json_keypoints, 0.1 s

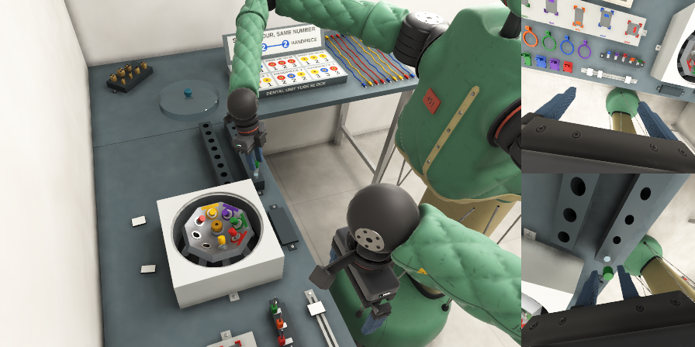R 593 -192 110, -14 16 -98, -74 -67 0, 33. L 609 377 350, 0 0 -100, 0 -100 0, 110. Base. Camera 853 607 947, -23 -65 -73, -95 31 2
{"right": {"points": [609.7, -211.4, 227.7, 612.3, -174.6, 110.5, 573.2, -210.1, 110.4]}, "left": {"points": [609.1, 376.9, 470.2, 608.8, 311.7, 350.3, 608.8, 441.7, 350.2]}, "base": [0.0, 0.0, 0.000]}

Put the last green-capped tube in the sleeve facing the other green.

{"right": {"points": [596.8, -196.3, 232.4, 611.7, -173.3, 112.7, 572.6, -208.9, 112.6]}, "left": {"points": [609.1, 376.6, 470.2, 608.9, 311.6, 350.2, 608.8, 441.6, 350.2]}}
